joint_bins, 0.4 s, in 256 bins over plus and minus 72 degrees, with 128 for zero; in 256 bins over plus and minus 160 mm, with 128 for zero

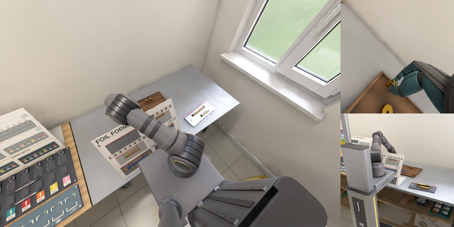R joints -32 59 -22 82 20 7 9, 614 140 45, 0 0 -100, 100 -4 0, 5, tips 13 27 105, 13 52 105, 5 37 57. Torso joints 588. Base. Head -34 58. Camera -3 121 767, 44 -30 -84, -57 -82 0

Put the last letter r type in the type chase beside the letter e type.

195 132 188 114 123 143 42 0 128 128 128 128 128 128 128 128 128 128 128 128 128 128 128
